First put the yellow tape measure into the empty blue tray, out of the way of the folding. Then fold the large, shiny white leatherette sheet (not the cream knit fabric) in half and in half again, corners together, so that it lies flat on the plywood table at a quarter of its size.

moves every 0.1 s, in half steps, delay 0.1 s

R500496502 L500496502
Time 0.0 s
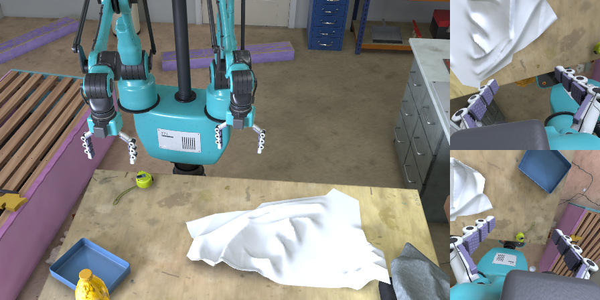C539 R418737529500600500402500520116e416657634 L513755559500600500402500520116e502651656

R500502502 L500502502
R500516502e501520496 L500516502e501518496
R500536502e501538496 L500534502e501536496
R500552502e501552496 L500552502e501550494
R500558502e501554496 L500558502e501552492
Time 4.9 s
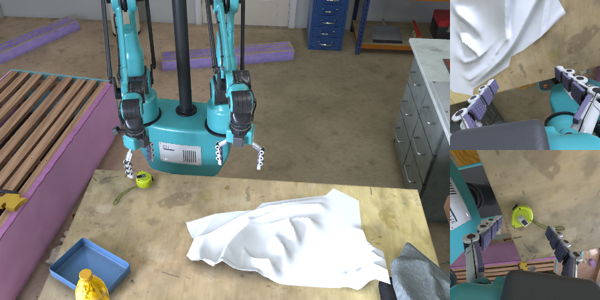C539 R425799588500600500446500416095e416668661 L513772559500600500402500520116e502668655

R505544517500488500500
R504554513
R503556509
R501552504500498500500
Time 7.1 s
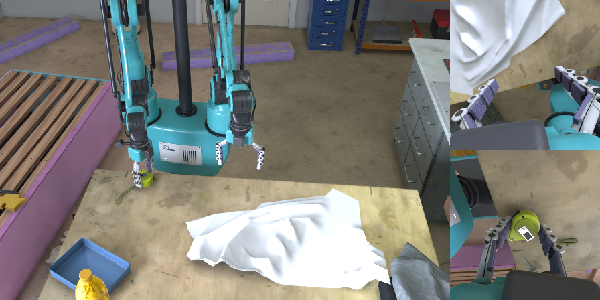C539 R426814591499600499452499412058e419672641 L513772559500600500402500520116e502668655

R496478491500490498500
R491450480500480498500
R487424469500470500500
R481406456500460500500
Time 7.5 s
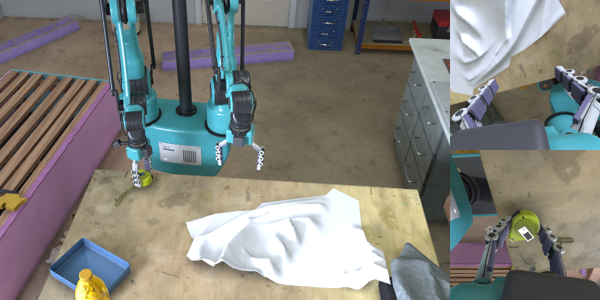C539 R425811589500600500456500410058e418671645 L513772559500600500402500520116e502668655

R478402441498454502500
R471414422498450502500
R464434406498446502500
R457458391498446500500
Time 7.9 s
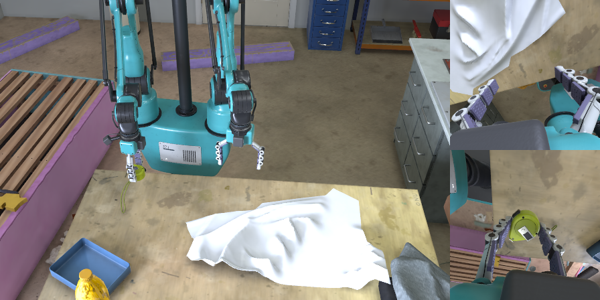C539 R421794577500600500485500401058e416669657 L513772559500600500402500520116e502668655

R452474382498446500500
R451484375498446500500
R449486375498444502500
R450486373498444502500
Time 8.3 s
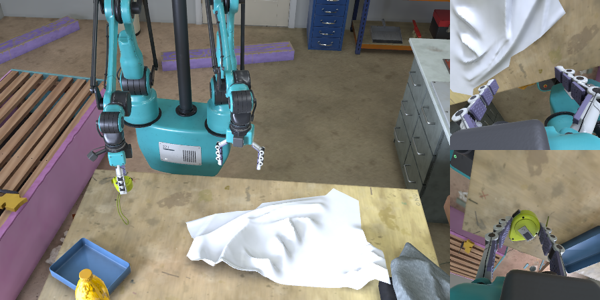C539 R413790556501600500518500402058e415671645 L513772559500600500402500520116e502668655

R450486373498446502500
R450488373498446500500
R450488373498446500500
R450488373498444500500
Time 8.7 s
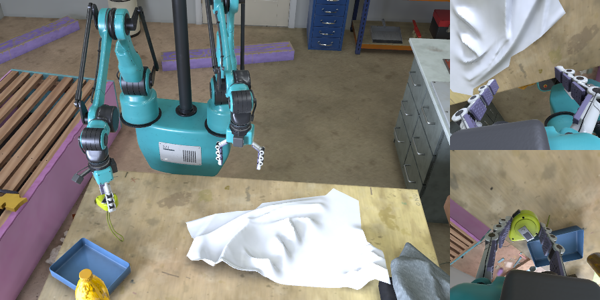C539 R404788534501600501550500413058e412677629 L513772559500600500402500520116e502668655

R450488373498444502500
R452488373498444502500
R451488375498446502500
R456488384496450499500
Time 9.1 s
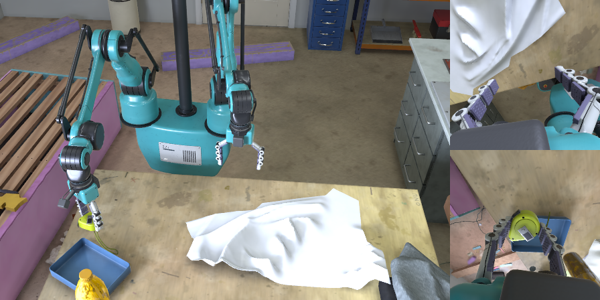C539 R395786511500600501576501435058e408688613 L513772559500600500402500520116e502668656

R461490400496456499500
R471492426496468499500
R481492450498478502500
R490494474
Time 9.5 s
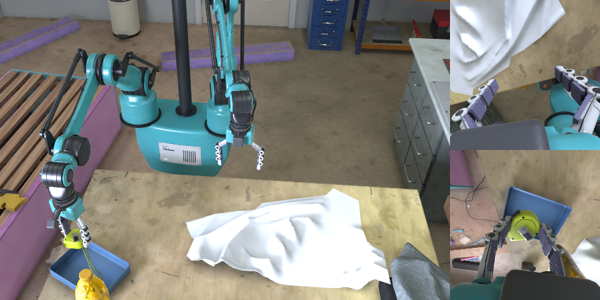C539 R389785494501600501589500455058e405702600 L513772559500600500402500520116e502668656

hold
hold
hold
hold
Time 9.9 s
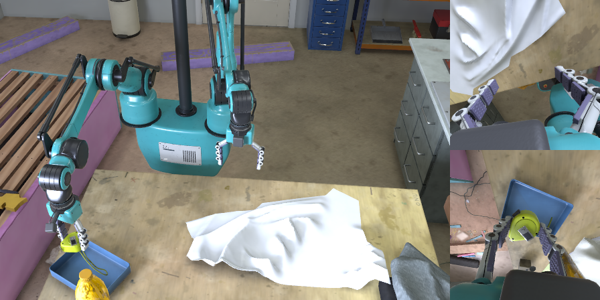C539 R388785492500600500591500458058e404706597 L513772559500600500402500520116e502668656

hold
hold
R500504502
R500514502
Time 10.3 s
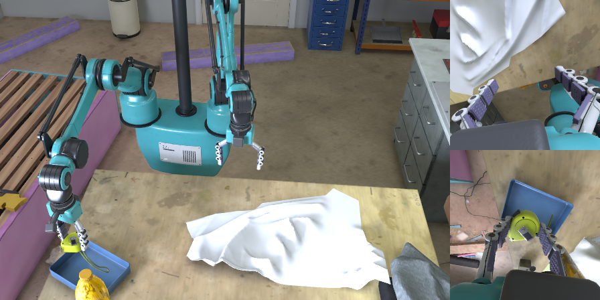C539 R388785492500600500591500458058e404706597 L513772559500600500402500520116e502668656

R500534502
R500552502
R500570502
R500580502
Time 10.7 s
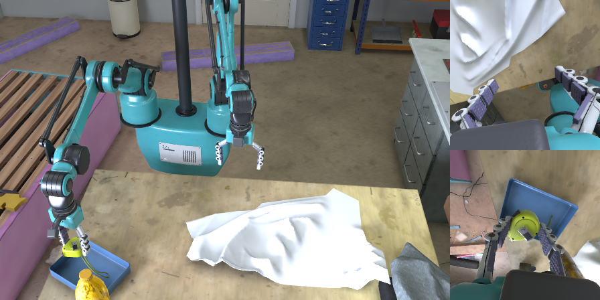C539 R388793492500600500591500458058e404707596 L513772559500600500402500520116e502668656

R500582502
R500576502
R500562502
R500546502
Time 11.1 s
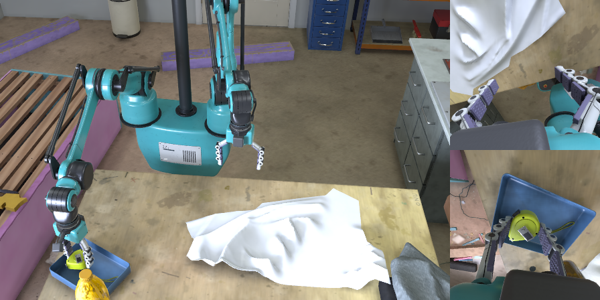C539 R388807492500600500591500458058e403712593 L513772559500600500402500520116e502668656

R500528502
R500516502500498500518
hold
hold
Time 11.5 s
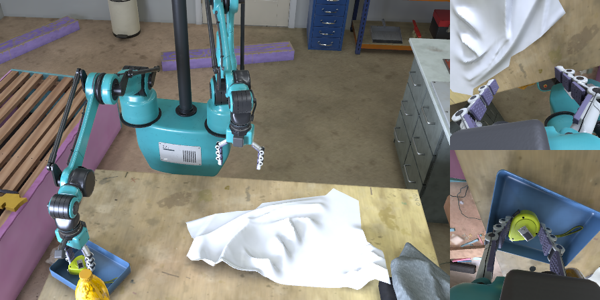C539 R388813492500600500591500459061e403715591 L513772559500600500402500520116e502668656

hold
hold
hold
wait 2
R500484502 L493500495498498500490
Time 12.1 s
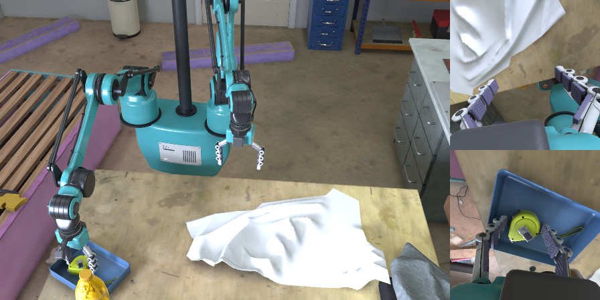C539 R388813492500600500591500459076e403715591 L513772559500600500402500520116e502668656

R500470502500502500503 L484504487498498500479
R499446504 L471512470496496501500
R499428508500502498510 L459520456494494501472
R495410517503506494500 L444528437492490501500
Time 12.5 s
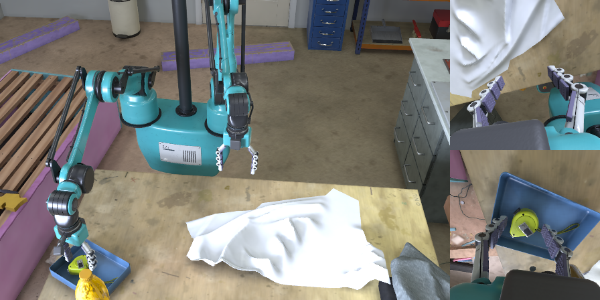C539 R388808492500600500591500458083e403714592 L510774556500600499402500518091e502668653

R488404530506512491507 L430534424490488500488
R481406549509520485500 L420538412487486502500
R474412564511526482507 L415540408487486502487
R470418576514532478500 L411542405487484502500
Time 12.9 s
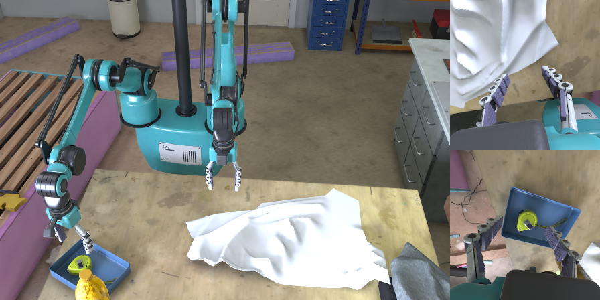C539 R386792498506600504587496451096e402706597 L498780542500600493401501511069e502669641

R470422578516534477500 L412544403487484502500
R472430574516532477500 L417542410487486502500
R476440565514528478500 L427536420487488502500
R483454550511520484500 L446524441489490502500
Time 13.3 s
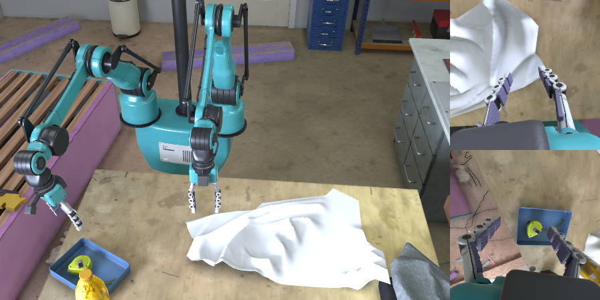C539 R381779511521597509575490434100e397698605 L483789525501599486400501501060e498672624

R490466535508514489500 L464514461
R494480519 L483506481
hold
hold
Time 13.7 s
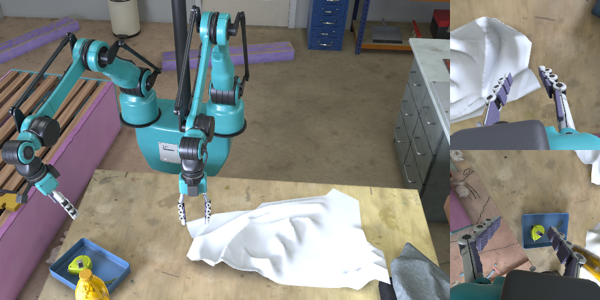C539 R378774516528595511568489428100e395694609 L476792519501599483400501498060e495676616

hold
hold
R502496502
L502496502
L502494502
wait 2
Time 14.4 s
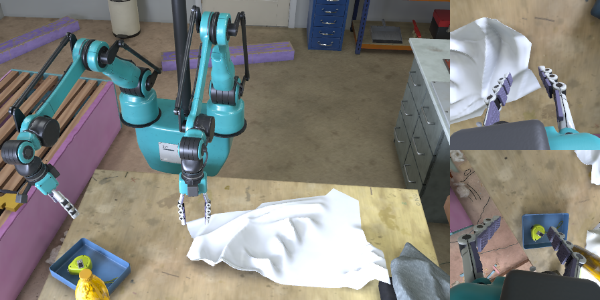C539 R378774516528595512568489428100e395694609 L476791519501598483400500498060e495676616

hold
L500506500
L500520500
L499540496
L497558493
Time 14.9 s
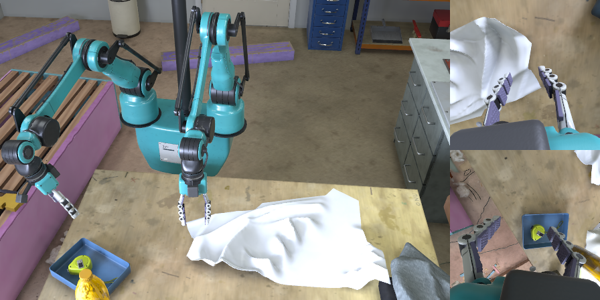C539 R379774516528595512568489428100e395694609 L476793518501598483400500498060e495676615

L497574495
L498580498
L500576500
L500566500
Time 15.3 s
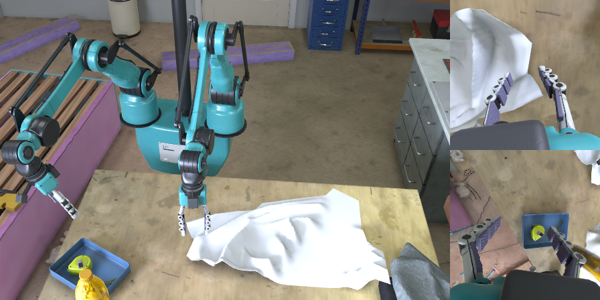C539 R378774516528595512568489428100e395694609 L476805517501598483400500498060e493681607

L500548500
L500532502500500500480
L502516502
L502506502
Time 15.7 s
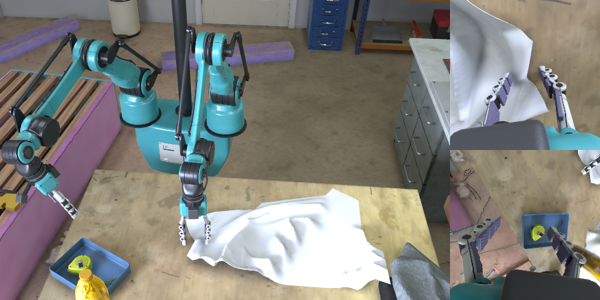C539 R378774516528595512568489428100e395694609 L476815517501598483400500498060e491685600

L502506502500500502461
hold
hold
R500498500 L496510499500500502497
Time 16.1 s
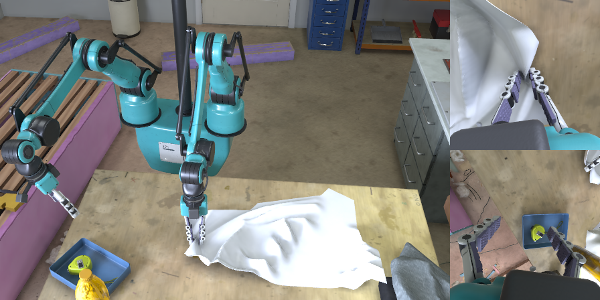C539 R379774517528595512568489428100e395695609 L476815517501598482400501498020e491685600

hold
hold
L496510499500500502491
L496512499500500502491
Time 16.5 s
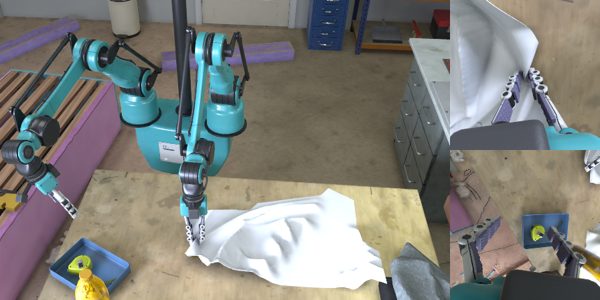C539 R378774517528595512568489428100e395695609 L476815517502598482400501498018e491685600

L498512500500500502495
hold
hold
hold
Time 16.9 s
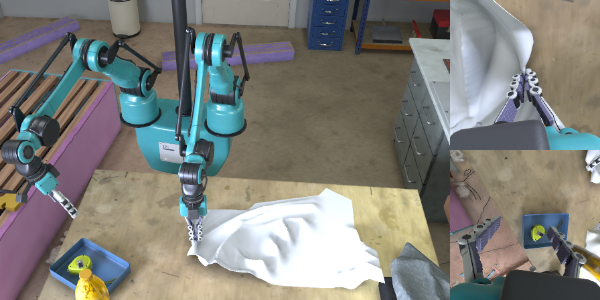C539 R378774517528595512568489428100e395695609 L476815517502598482400502498003e491686599

hold
L488502500499500504490
L476488498
L454464498
L437436499
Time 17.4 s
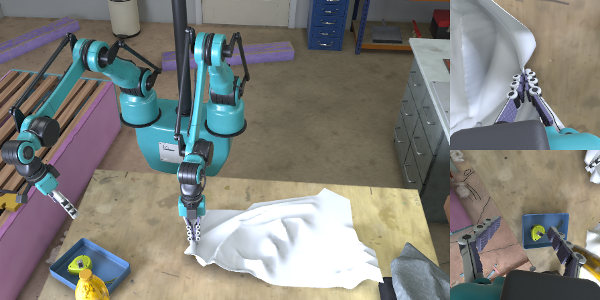C539 R378774516528595512568489428100e395695609 L474815517501598482400500498002e491685600

L435406500
L445386500
L478374500
L513368498
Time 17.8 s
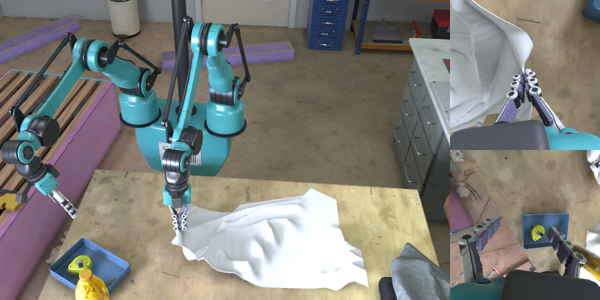C539 R378774516528595512568489428100e395694609 L463799516501598483400501498002e489681608

R506498501500502500500 L549368499
R516498501500502498500 L576370497
R537502497501506496500 L598378497500500502500
R560506495503508494500 L611386496499498504500
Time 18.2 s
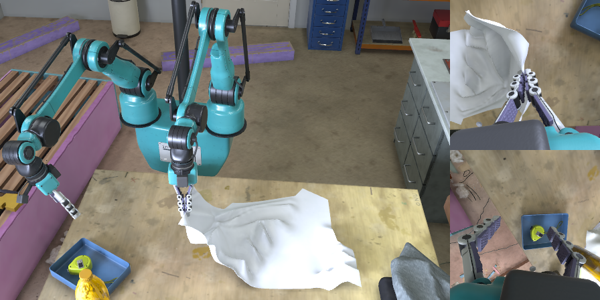C539 R380774516529595512568489427100e395694609 L471777516500598483400500498002e494674620

R589510490505512493500 L623398496497498508500
R610512487508514489500 L631408495496498509500
R623516484508518487500 L639422497496500513500
R627516484508518487500 L645432496495500515500
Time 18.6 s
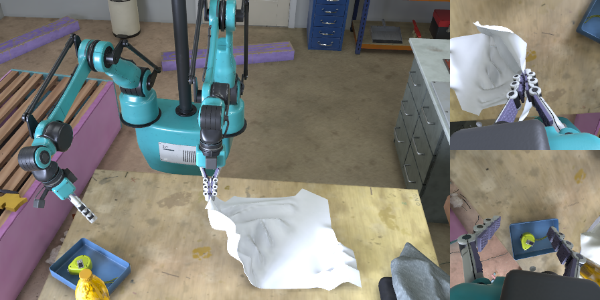C539 R395777514534593513561488422100e399694608 L492760515495598482400495497002e501671629

R629516485508518487500 L649446496495498517500
R629516485506518487500 L653456495495498517500
R629516485507518485500 L653472495494498519500
R629516485507518485500 L653484495494498519500
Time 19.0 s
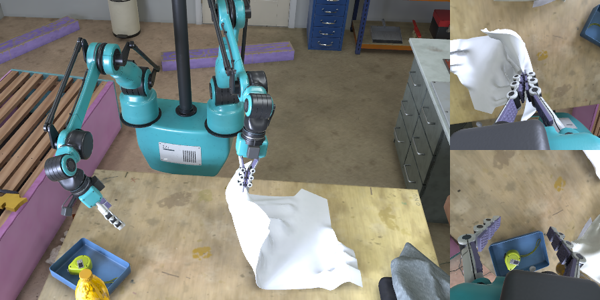C539 R418780511542590513551488415100e405696605 L518751514485597479401484497002e506670631

R629516485509518485500 L653498495494498519500
R629516483509520485500 L651510497495498517500
R629516483509520485500 L649524496495498517500
R631516483509520485500 L645538496496498520500
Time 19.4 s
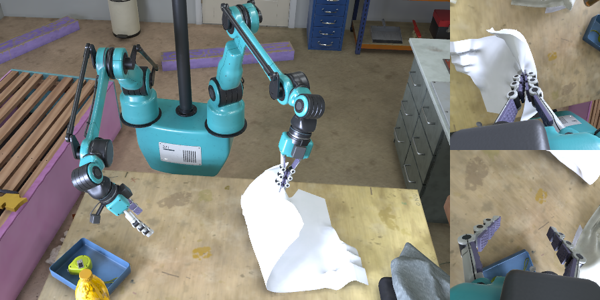C539 R441784508551585512540489409100e412698602 L545751512473593476404472497002e515673624

R633518483509518485500 L641552497496498520500
R633518483509518485500 L635566496494498519500
R635516484507520485500 L624578498494498519500
R635516484507520485500 L616590499494498519500
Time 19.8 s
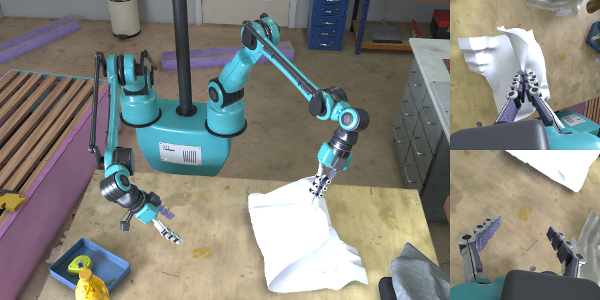C539 R464787504559580511529492405100e419703599 L569761511462589473409460497002e530681613

R637516484509520485500 L604602498494498519500
R637518482509520485500 L594614499496498522500
R640518480509520483500 L577626500496498522500
R638518480507520483500 L563630501496498522500
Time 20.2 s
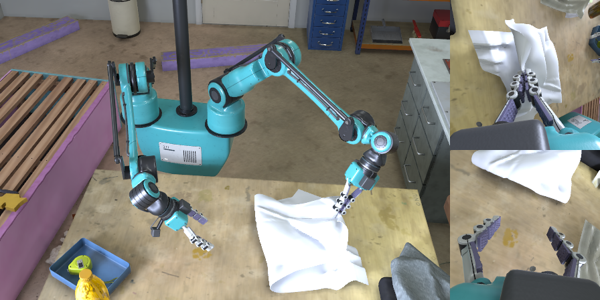C539 R489791501566574507517495402100e427708595 L588780510451582471415448497002e546696604

R629516483507520485500 L546626502494498519500
R612512486506518487500 L532612502495500517500
R583508491506514491500 L520584502496500511500
R554504493 L510556502499500508533
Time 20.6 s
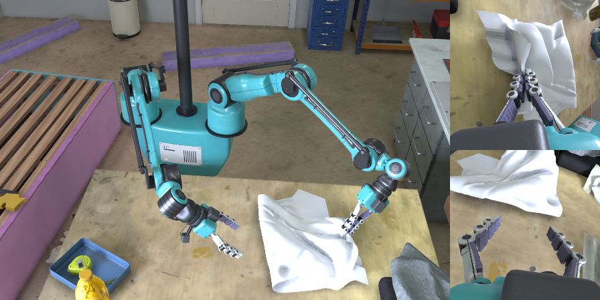C539 R511794498573569503505499400100e436716593 L596802510441574468422438498002e560715598

R527500497501504496500 L506526503
L504508503
hold
R500496502
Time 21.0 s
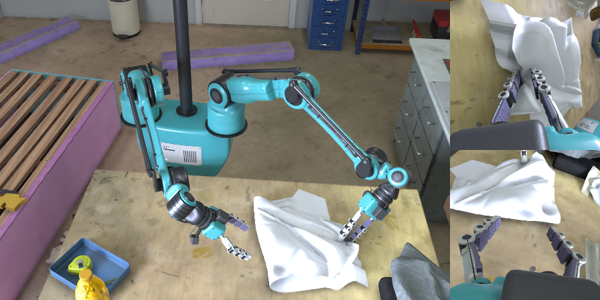C539 R517795497574567502503500400100e439719592 L597808510440573468423436498034e563722597

L500494502
hold
hold
hold
hold
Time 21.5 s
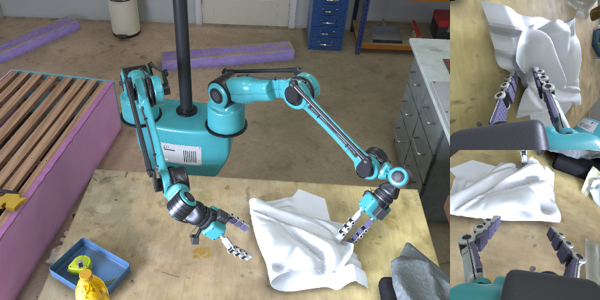C539 R517795497574567502503500400100e439719592 L598808510440573468423436498035e563722597

hold
hold
R497496504 L496496501
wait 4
R508494501 L506486503
